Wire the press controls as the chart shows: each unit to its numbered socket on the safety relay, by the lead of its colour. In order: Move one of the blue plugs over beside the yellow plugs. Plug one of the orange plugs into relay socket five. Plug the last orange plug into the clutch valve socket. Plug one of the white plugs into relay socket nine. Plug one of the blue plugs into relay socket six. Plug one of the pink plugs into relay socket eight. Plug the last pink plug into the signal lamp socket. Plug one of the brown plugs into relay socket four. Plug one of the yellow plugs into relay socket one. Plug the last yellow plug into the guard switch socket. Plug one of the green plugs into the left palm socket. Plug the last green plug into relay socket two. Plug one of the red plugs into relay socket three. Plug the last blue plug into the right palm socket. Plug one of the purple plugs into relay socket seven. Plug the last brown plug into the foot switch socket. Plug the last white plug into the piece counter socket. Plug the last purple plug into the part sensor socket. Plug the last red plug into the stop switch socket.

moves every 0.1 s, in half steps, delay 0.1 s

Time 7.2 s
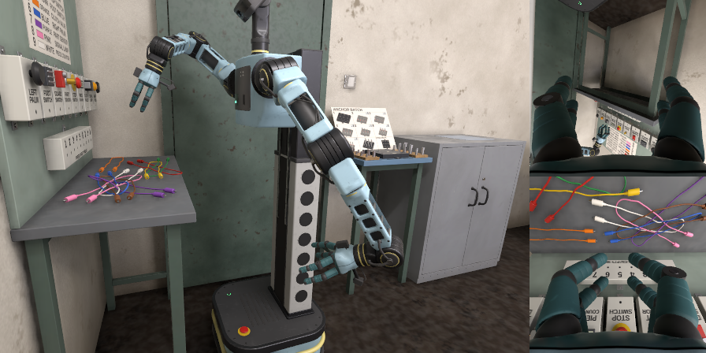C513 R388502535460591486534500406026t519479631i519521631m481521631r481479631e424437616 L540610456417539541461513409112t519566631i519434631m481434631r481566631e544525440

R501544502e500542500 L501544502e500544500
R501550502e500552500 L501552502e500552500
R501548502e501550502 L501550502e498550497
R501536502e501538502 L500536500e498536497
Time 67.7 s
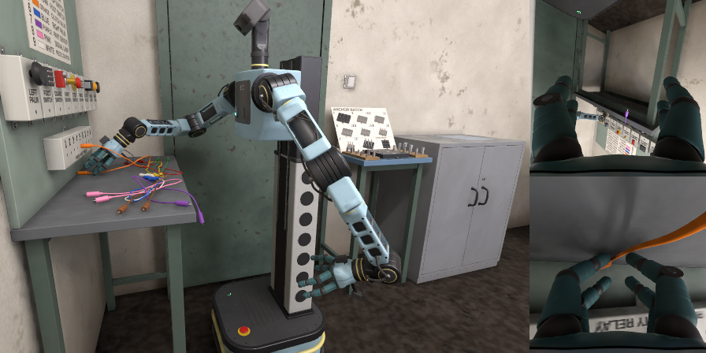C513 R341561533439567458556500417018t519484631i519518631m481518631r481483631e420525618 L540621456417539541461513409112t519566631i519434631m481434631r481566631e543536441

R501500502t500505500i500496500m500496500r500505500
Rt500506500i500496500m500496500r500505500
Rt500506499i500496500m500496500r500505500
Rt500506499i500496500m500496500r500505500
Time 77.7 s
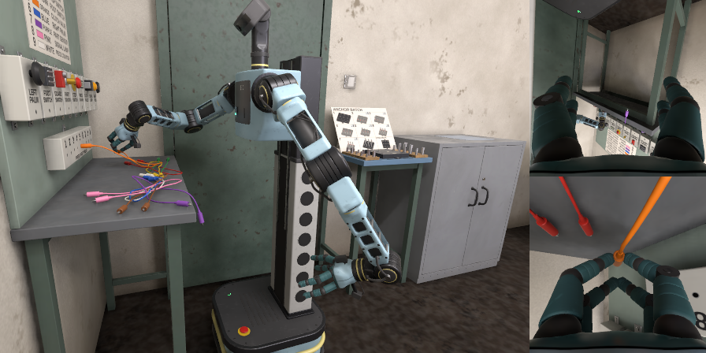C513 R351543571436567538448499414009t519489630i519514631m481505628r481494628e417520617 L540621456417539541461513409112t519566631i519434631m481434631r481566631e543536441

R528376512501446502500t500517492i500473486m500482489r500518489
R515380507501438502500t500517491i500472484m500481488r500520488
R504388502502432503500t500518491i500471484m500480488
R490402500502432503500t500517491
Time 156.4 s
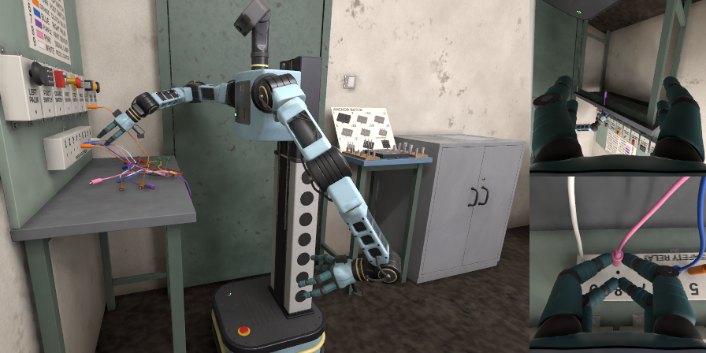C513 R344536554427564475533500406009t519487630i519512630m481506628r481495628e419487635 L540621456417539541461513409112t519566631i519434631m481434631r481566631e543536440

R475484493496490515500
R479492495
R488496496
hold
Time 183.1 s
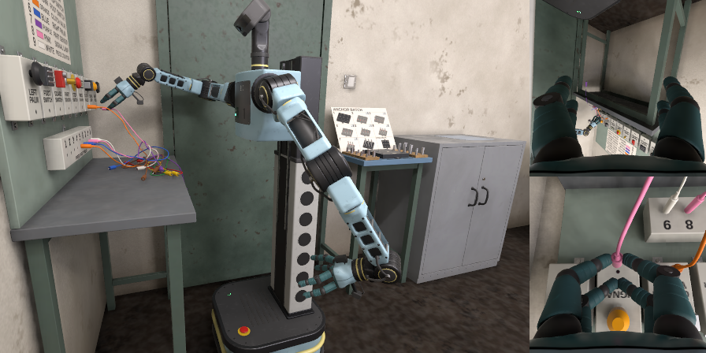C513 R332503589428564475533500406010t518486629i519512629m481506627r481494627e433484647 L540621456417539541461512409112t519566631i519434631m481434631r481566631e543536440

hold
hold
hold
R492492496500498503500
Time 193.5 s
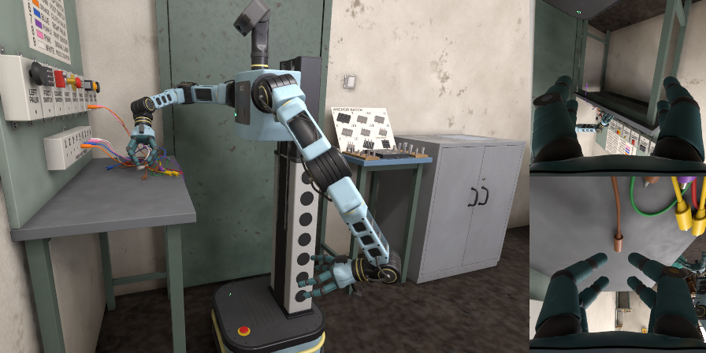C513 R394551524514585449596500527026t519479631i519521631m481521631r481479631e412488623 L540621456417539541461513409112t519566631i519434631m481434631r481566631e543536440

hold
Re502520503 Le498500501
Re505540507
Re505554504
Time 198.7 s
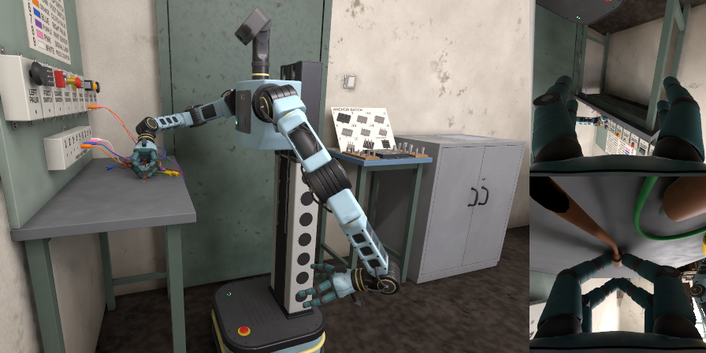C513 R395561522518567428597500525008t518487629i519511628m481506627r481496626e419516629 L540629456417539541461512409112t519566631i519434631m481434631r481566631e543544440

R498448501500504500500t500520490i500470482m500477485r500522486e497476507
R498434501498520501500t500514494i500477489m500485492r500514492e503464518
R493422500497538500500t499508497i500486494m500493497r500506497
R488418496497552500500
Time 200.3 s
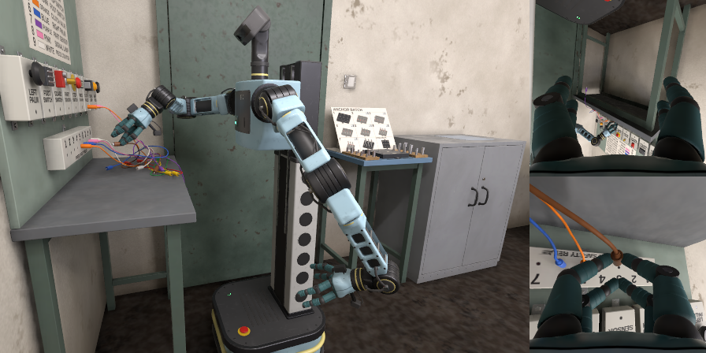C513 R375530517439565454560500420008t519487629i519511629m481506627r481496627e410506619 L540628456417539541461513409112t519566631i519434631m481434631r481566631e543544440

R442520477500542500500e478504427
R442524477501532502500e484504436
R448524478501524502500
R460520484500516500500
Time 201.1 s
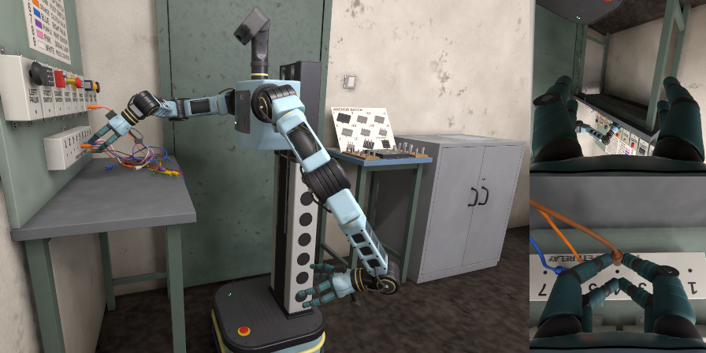C513 R360535510428564474533500406007t519488629i519511629m481506627r481496627e405507601 L540628456417539541461513409112t519566631i519434631m481434631r481566631e543544440

Rt500510496i501485493m500492496r500508496
Ri501485493
Rt500511496i501485493r500508496
R500498503i501484493
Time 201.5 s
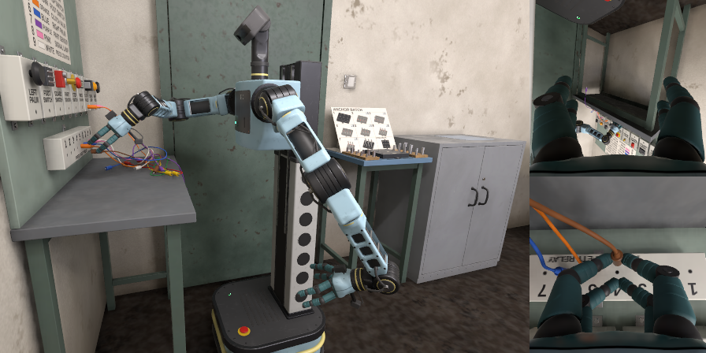C513 R360536510428564474533500406009t519487630i519512629m481507628r481495627e405508600 L540628456417539541461513409112t519566631i519434631m481434631r481566631e543544440

R490490500497502510500
R480482497494504516500
R477484495493504515500
R478490493
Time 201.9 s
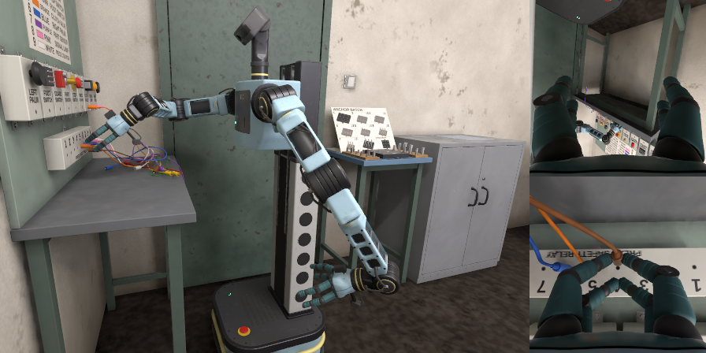C513 R358534510424559474532500405009t519487630i519512629m481507628r481495627e405508600 L540628456417539541461513409112t519566631i519434631m481434631r481566631e543544440

R486496498
hold
hold
hold
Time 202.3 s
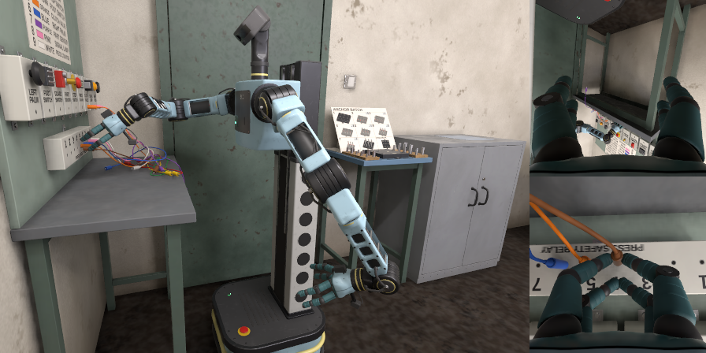C513 R355533509422558474531499405009t519487630i519512629m481507628r481495627e405508599 L540628456417539541461513409112t519566631i519434631m481434631r481566631e543544440

hold
Ri501484493
Ri501484493
R500498500501500502500i501484493
R494498499500500503500i501484493
R490500497498500504500i501484493
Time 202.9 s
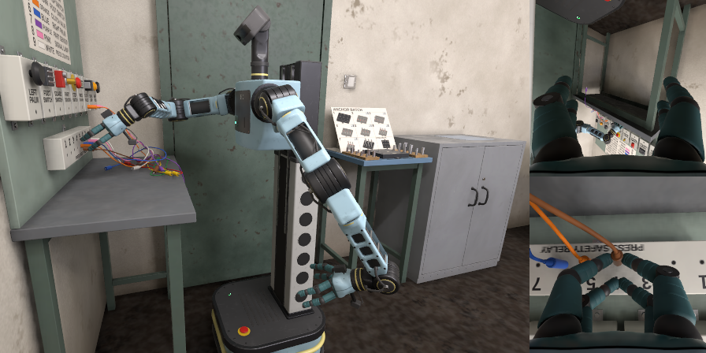C513 R355533509422557474531500405009t519487630i519512629m481507628r481495627e405508599 L540628456417539541461513409112t519566631i519434631m481434631r481566631e543544440

R488500496i502484493
R492498499497500507500i502484493
R497496502494500516500i502484493
R501498502493500522500t500513494i502480490m500487493r500512493
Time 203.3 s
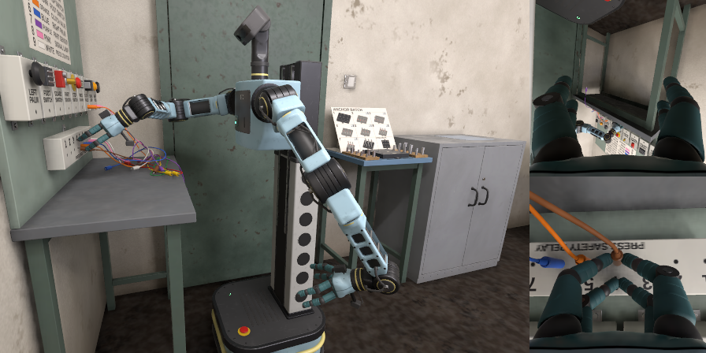C513 R353533508421555473531499405009t519487630i519512629m481507628r481495627e405508598 L540628456417539541461513409112t519566631i519434631m481434631r481566631e543544440

R501498502492500520500t500516493i502476487m500483491r500516491
R500498500495500513500t500518491i502473484m500480488r500519488
R498498501496500508500t499521490i502470482m500477486r500522486
R493498500t499523488i502468479m500474483r500525483
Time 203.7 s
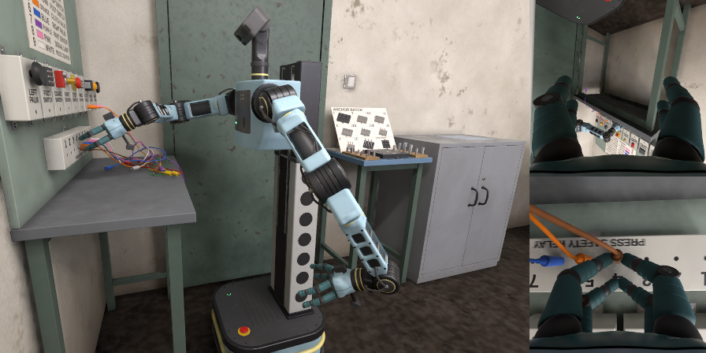C513 R353533508415545472531499405008t519487630i519511629m481506628r481496627e406510600 L540628456417539541461513409112t519566631i519434631m481434631r481566631e543544440

R489498498500500503500t499524487i502466477m500473481r500526481
R486498498i502467477
Ri502467477
R489498498i502467477
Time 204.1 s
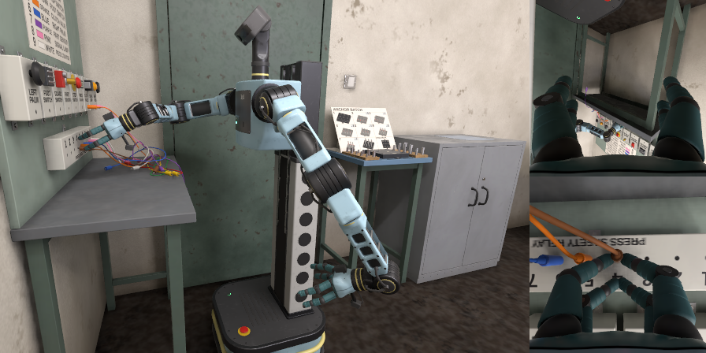C513 R353533508415545472531500405007t518488629i519511629m481506627r481496627e406510600 L540628456417539541461512409112t519566631i519434631m481434631r481566631e543544440

Ri502467477
Ri502467477
Ri502467477
R493500500t500512495i501482491m500485492r500514492
R498500501t500501500i500501500m500501500r500501500
R500500503501500502500t500498500i500502500m500502500r500498500
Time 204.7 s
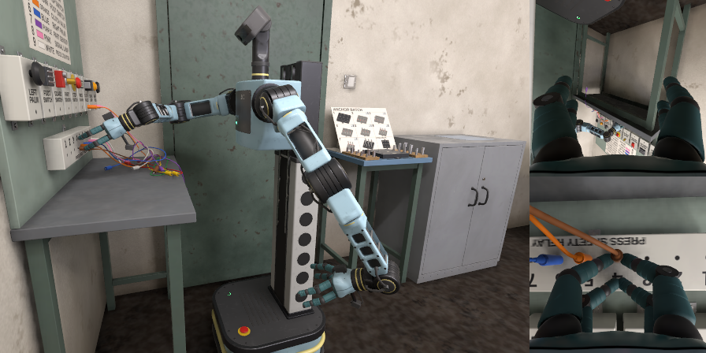C513 R353533508415545472531500405007t518488630i519511629m481506628r481496627e406510600 L540628456417539541461512409112t519566631i519434631m481434631r481566631e543544440

Rt500497500i500503500m500503500r500497500
R501502502501500504500
R505506504499498508500
R506508505497496507500
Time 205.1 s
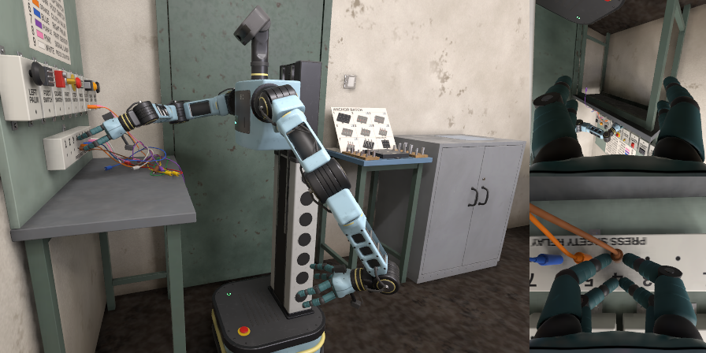C513 R353533508415544472531500405013t518485630i519514629m481509628r481493627e406510600 L540628456417539541461513409112t519566631i519434631m481434631r481566631e543544440

Ri500499500
hold
hold
R501500502
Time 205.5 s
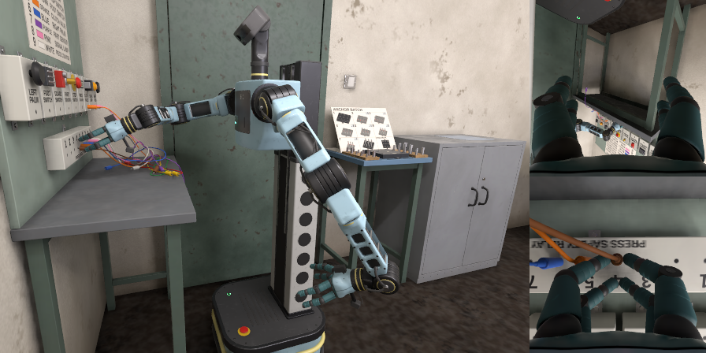C513 R353534508414541470533500406014t518484630i519514629m481510628r481493627e406511601 L540628456417539541461513409112t519566631i519434631m481434631r481566631e543544440

hold
R502498503498500504500t500502501i500499502m500502503r500497504
R502498503497500510500
R503498505495500511500t500500501i500498501
R502498503t500503499i500494498m500496499r500503499
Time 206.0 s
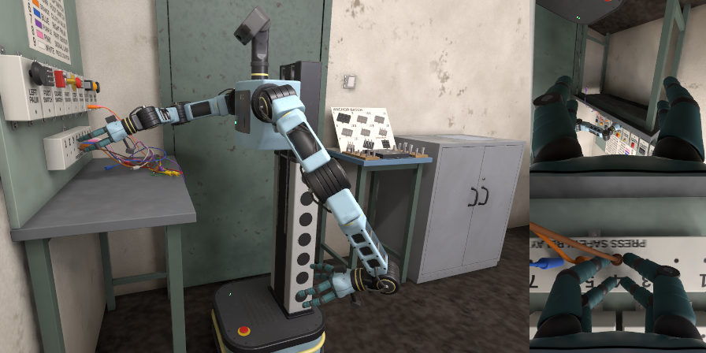C513 R353534508413538470533501406013t518485631i519514631m481511630r481490630e406512601 L540628456417539541461513409112t519566631i519434631m481434631r481566631e543544440

Rt500513494i500479489m500481490r500519489
Rt500522488i500468479m500469480r500531479
R501498502501500502500t500524486i500466476m500470478r500530477
R503496500500500503500t500524487i500465477m500471479r500529479
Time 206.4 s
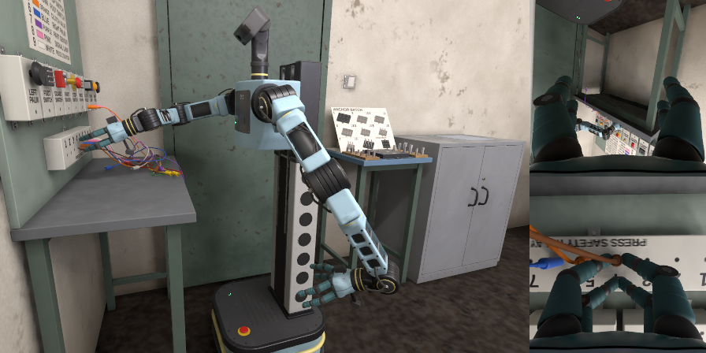C513 R353534508412536469533500406008t518487629i519511630m481506628r481496628e407512602 L540628456417539541461513409112t519566631i519434631m481434631r481566631e543544440

R500494500
R494494499500500503500t500518492i500472484m500477486r500522486
R489496498t500512495i500480490m500485492r500515492
R483496497r500514492
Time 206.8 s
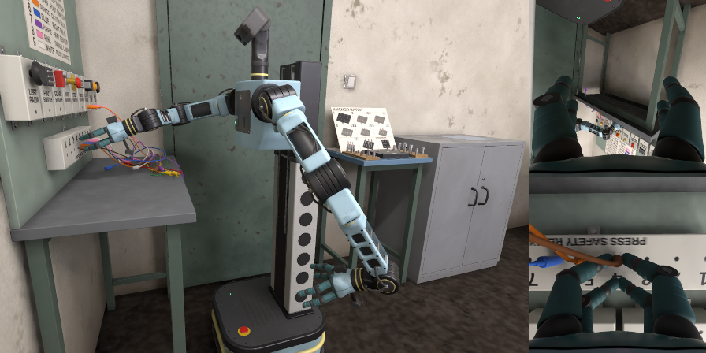C513 R353533508411535469533501406008t519487629i519511630m481506628r481496628e406513601 L540628456417539541461513409112t519566631i519434631m481434631r481566631e543544440

R479498495498500501500t500515494i500476487m500482489r500518489e497492492
R478498496t500518492i500473484m500478486r500522486
R478500496t500520490i500470481m500475483r500525483
Rt500522488i500467478m500472480r500528480
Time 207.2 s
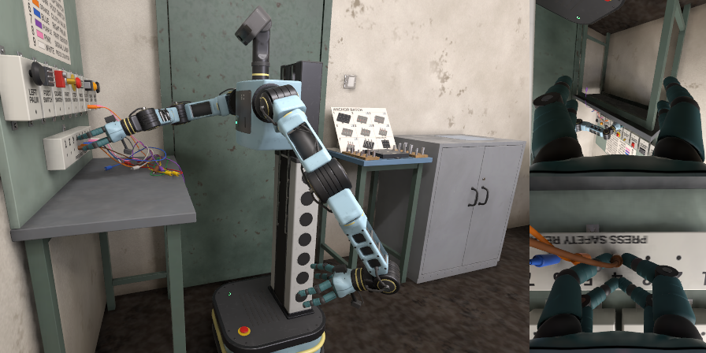C513 R352533507412535469533501406008t519487629i519511630m481506628r481496628e406512601 L540628456417539541461512409112t519566631i519434631m481434631r481566631e543544440

Rt499524488i500466477m500471479r500529479
Rt499523488
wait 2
R497498502
R503496505
R506496505
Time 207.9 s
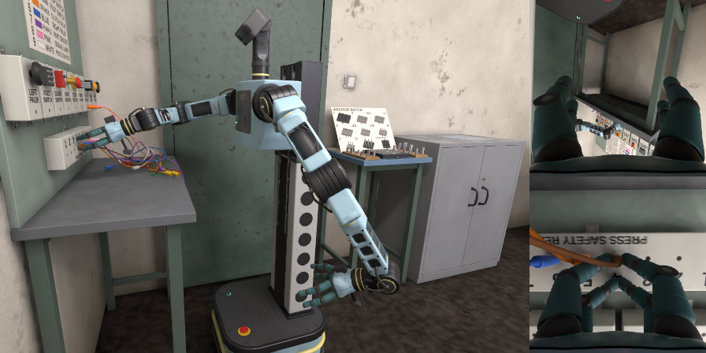C513 R352533507412535469533501406008t519487629i519511629m481506628r481496628e406512601 L540628456417539541461512409112t519566631i519434631m481434631r481566631e543544440

hold
hold
hold
Rt500512495i500481490m500484491r500516491
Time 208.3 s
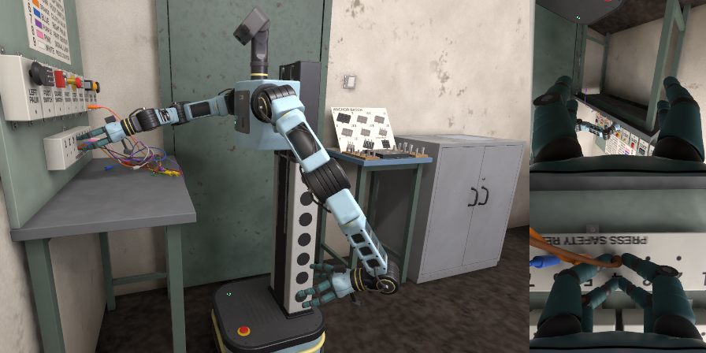C513 R352533508411535469533500406008t518487629i519511630m481506628r481496628e406512601 L540628456417539541461513409112t519566631i519434631m481434631r481566631e543544440

R502496503t501500500i500499500m500501500r500501500
Rt500498500i500502500m500502500r500498500
Rt500496500i500504500m500504500r500496500
R501498502t499494500i500506500m500508501r500489501
Rt500492501i500507500m500510502r500488502
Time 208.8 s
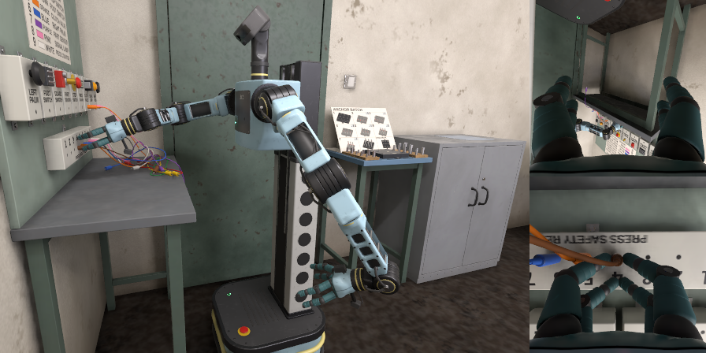C513 R352533508411534469533500406014t519484629i519514630m481509629r481494629e406512601 L540628456417539541461513409112t519566631i519434631m481434631r481566631e543544440

Rt500496501i500505501m500509502r500489502
Rt500499501m500507501r500493501
Rm500504501r500495501
Rm500503501
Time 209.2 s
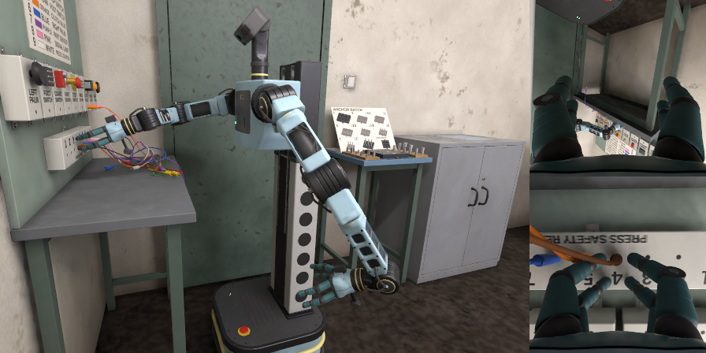C513 R352533508411534469533500406026t519478630i519520631m481518630r481482630e406512601 L540628456417539541461513409112t519566631i519434631m481434631r481566631e543544440

Ri500501500
hold
R509496506503500493500m500502500
R525488512508500480500
R542478517513500466500m500501500
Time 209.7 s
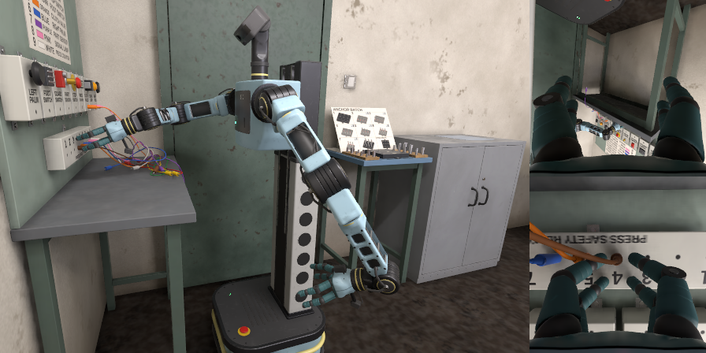C513 R353533508412537470533500406026t518479631i519521631m481521631r481479631e406511601 L540628456417539541461513409112t519566631i519434631m481434631r481566631e543544440

R555468520514500458500
R568454523515500455500
R581438528516500457500
R574440526512500465500
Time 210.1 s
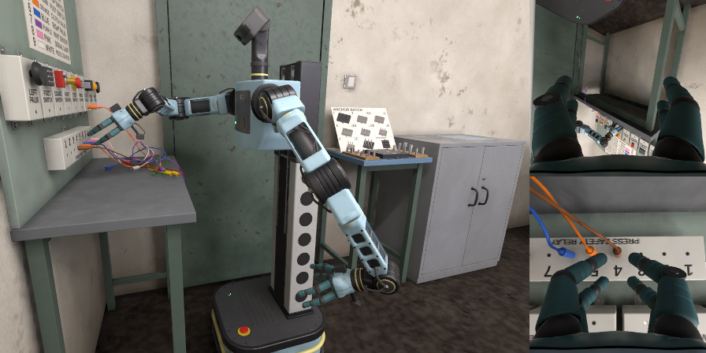C513 R363527512424559474533500406026t518479631i519521631m481522631r481479631e405506602 L540628456417539541461513409112t519566631i519434631m481434631r481566631e543544440

R549460517508500480500
hold
R505496504502500496500
hold
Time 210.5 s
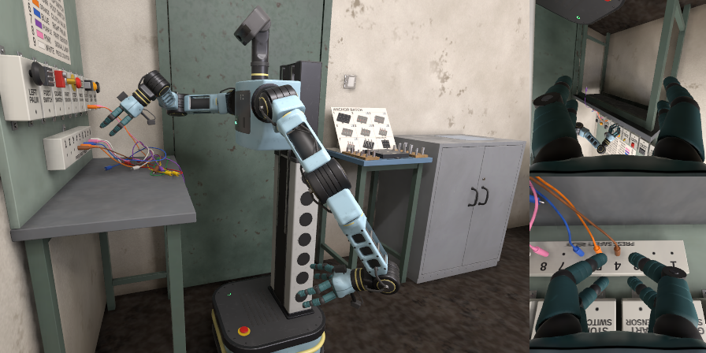C513 R371521514432569476533500406026t518479631i519521631m481522631r481479631e405502601 L540628456417539541461513409112t519566631i519434631m481434631r481566631e543544440

hold
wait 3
R501498504
hold
hold
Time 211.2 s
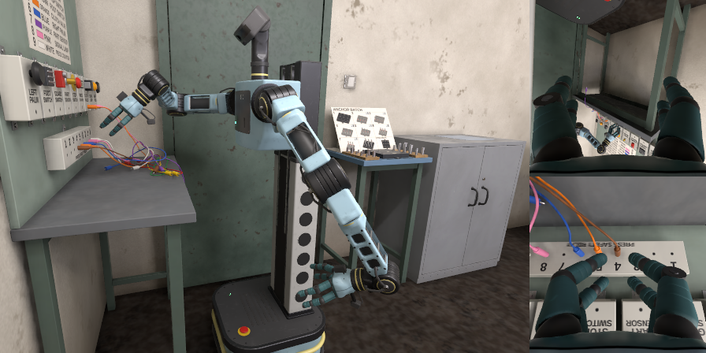C513 R371521514432570477533501406026t518479631i519521631m481522631r481479631e405501601 L540628456417539541461513409112t519566631i519434631m481434631r481566631e543544440

hold
R522512511502472496500e508502546
R545526522504442492500
R560530533507424490500
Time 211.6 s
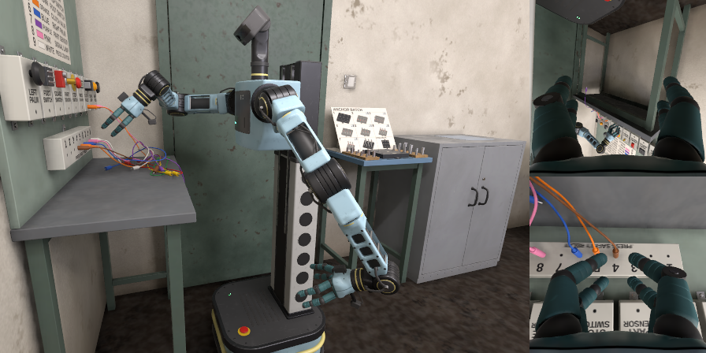C513 R374523515438571468547501412026t518479631i519521631m481521631r481479631e406502608 L540629456417539541461513409112t519566631i519434631m481434631r481566631e543544440

R567526539507418490500
R568518538509416489500
R571514538512416489500
R571510538513416491500
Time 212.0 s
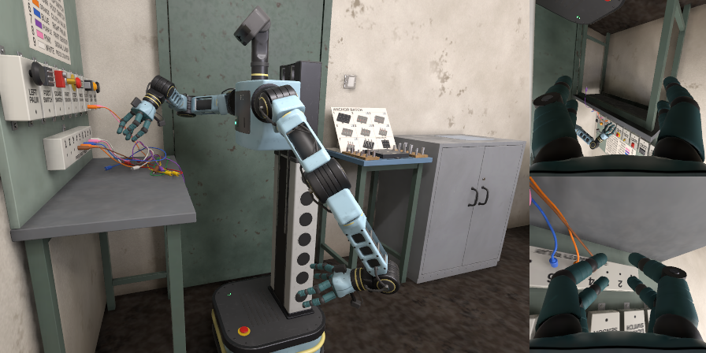C513 R385527521460576449580501440026t518479631i519521631m481521631r481479631e411503621 L540628456417539541461513409112t519566631i519434631m481434631r481566631e543544440

R572510540513414494500
R573510541513414494500
R573510541512414496500
R573514541510414498500
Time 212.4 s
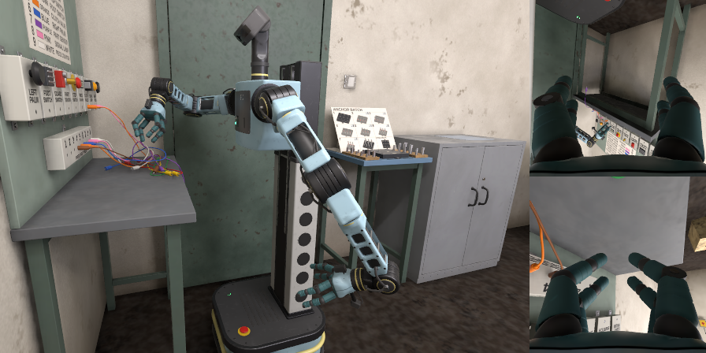C513 R398529527492582443599501487026t518479631i519521631m481521631r481479631e417503631 L540628456417539541461513409112t519566631i519434631m481434631r481566631e543544440

R572522542509414499500
R569544542507414500500e510510510
R564566538506416498500
R551594530504432499500
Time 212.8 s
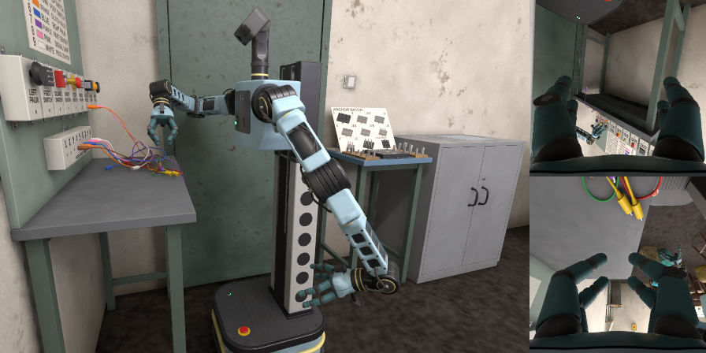C513 R411534535520584450592501539026t518479631i519521631m481521631r481479631e419505634 L540628456417539541461513409112t519566631i519434631m481434631r481566631e543544440

R535608522502450499500
R522580514502472499500
R510540507
hold
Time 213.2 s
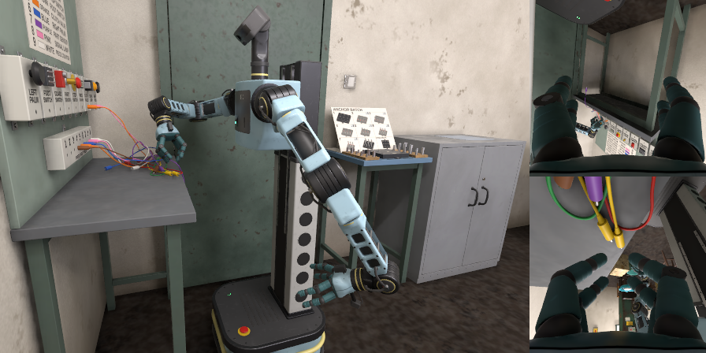C513 R417550538534585459578500563026t518479631i519521631m481521631r481479631e420510634 L540628456417539541461513409112t519566631i519434631m481434631r481566631e543544440

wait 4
R500500500
hold
hold
hold
R505510504490498493500
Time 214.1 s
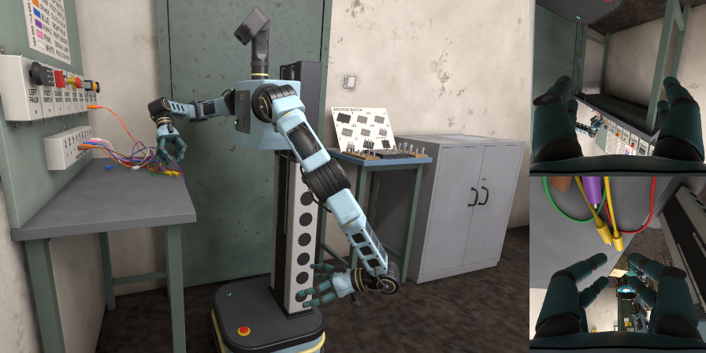C513 R418551538534585459577500563026t518479631i519521631m481521631r481479631e420510634 L540628456417539541461513409112t519566631i519434631m481434631r481566631e543544440

R511522505478494483500
R513530508471494476500
R512530511470494475500
R510526507477496482500
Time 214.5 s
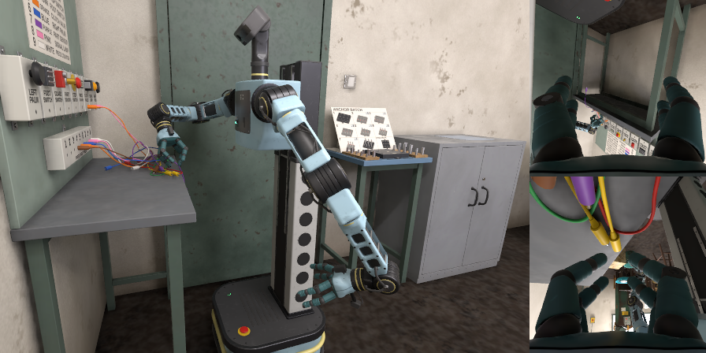C513 R419554539542577452575500566026t518479631i519521631m481521631r481479631e423512636 L540628456417539541461513409112t519566631i519434631m481434631r481566631e543544440

R506522505485498489500
R503516500
R499512498
R496510498
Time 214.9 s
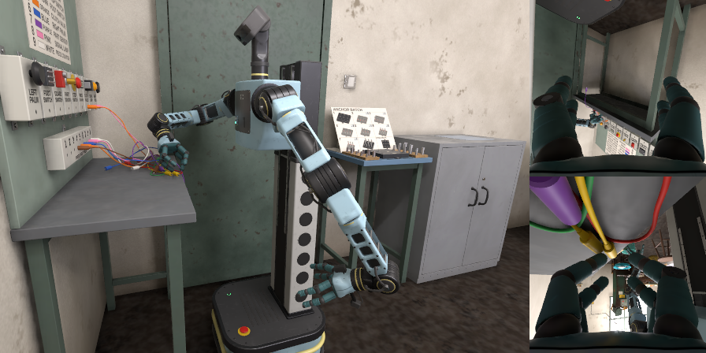C513 R421557539549567445574501567026t518479631i519521631m481521631r481479631e426514639 L540628456417539541461513409112t519566631i519434631m481434631r481566631e543544440

R495512496t501499501
R494514495t501498501
R494518495t502496502
R495522496t502494502
